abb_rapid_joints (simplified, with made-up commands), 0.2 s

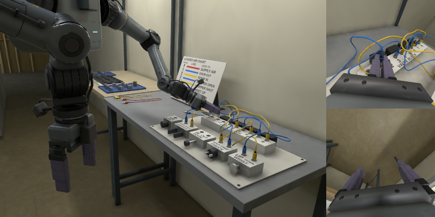R joints -34 97 8 136 -67 -14 136, 261 -383 157, 0 0 -100, 0 100 0, 94. L joints 44 63 -100 101 38 -37 -107, 544 358 93, 90 5 -43, 6 -100 0, 11. Torso joints 574. Base. Camera 549 -805 456, -21 93 -30, 97 23 1
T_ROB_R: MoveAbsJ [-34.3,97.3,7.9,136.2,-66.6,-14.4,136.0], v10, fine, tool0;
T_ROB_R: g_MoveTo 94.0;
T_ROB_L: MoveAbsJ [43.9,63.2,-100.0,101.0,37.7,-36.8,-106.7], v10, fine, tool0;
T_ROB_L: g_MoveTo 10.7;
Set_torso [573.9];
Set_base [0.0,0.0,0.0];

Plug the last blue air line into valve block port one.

T_ROB_L: MoveAbsJ [43.3,62.2,-100.1,99.6,38.3,-36.4,-106.6], v50, fine, tool0;
T_ROB_L: g_MoveTo 0.0;
Set_base [0.0,0.1,0.0];
